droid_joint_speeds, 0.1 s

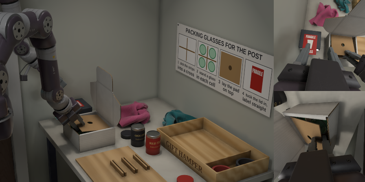R joints -40 43 41 88 14 -29 112, 441 100 84, 53 29 -79, -84 2 -55, 21. L joints 23 4 56 109 -37 -32 10, 438 274 205, 65 -6 -75, -9 -100 1, 57. Torso joints 853. Base. Camera -139 -1389 838, 46 81 -36, 87 -49 1

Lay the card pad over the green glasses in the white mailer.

[0.03, 0.01, 0.00, -0.02, -0.14, 0.07, 0.12, 0.82, 0.00, 0.00, 0.00, 0.00, 0.00, 0.00, 0.00, 0.39, 0.000, 0.000, 0.000, 0.00]
